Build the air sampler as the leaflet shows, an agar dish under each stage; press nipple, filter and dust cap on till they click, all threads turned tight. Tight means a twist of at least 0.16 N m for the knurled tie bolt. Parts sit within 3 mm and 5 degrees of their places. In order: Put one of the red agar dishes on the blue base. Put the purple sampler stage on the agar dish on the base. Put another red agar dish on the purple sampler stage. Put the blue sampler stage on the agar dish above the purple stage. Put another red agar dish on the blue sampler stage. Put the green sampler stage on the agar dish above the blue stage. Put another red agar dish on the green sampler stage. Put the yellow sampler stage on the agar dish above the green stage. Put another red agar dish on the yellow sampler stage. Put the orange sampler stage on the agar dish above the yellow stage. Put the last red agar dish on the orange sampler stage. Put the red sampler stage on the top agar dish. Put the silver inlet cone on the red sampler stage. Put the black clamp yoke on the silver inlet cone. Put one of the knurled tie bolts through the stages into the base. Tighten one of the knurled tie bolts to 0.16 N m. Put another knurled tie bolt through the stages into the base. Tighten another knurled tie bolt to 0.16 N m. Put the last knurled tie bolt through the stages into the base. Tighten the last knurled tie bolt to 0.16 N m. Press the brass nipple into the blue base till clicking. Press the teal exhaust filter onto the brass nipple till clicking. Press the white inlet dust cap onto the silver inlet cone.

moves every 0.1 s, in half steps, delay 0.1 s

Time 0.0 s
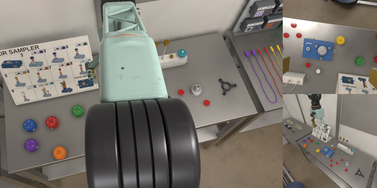C565 R492719372500600500403500474176e503577269

hold
B500496500
B500485500
B500471500
B500458500
B500449499
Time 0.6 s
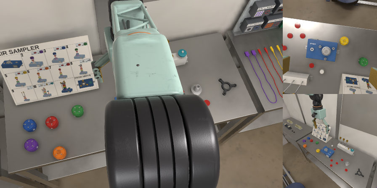C565 R502719374501600500403501474176e514577271

B500444499
B500444500
B500449500
B500458500
B500471500
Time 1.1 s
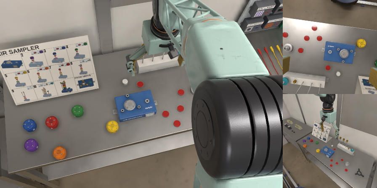C565 R530719381500600500403500475176e541577279

B500485500
hold
hold
hold
hold
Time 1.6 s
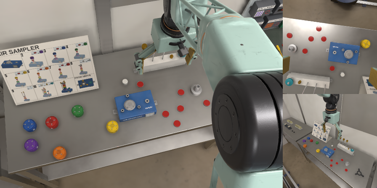C565 R533719382500600500403500475176e544577280

hold
hold
R502514498500498500460
R505534495500494500460
R511564494500490500460
R515586491500486500460
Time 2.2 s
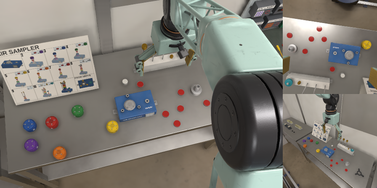C565 R534724382500600500404500472167e545579282

R516600489500484500460
R516602487502484500460
R516602487502482500460
R518602487502482500460
R518602489502484500460
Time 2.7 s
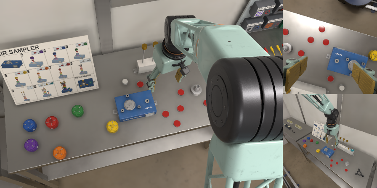C565 R538751379500600499410500457095e546588294

R518604489502484500464
R518602487502482500500
R518604487502482500500
R516602487502484500500
R516602489502484500500
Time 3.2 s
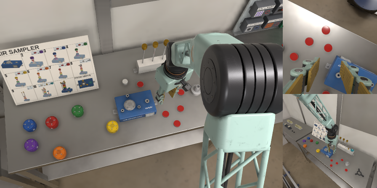C565 R543779375500600499418500443052e547601308

R516598487502484500500
R516594487502484500500
R513582492502486500500
R511568492502490500500
R507546493502492500500
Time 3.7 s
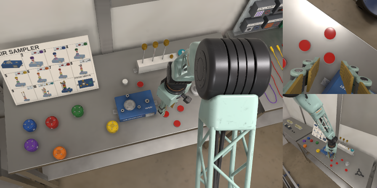C565 R547804373500600499427499432052e549615321

R503530495502494500500
R500516500
R500506500
hold
hold
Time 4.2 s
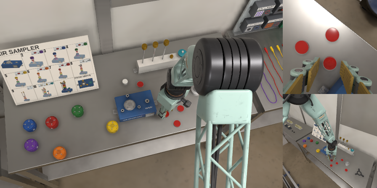C565 R548810372500600500429500430052e550618323

R500512502
R500524502
R500526502
R498520500
hold
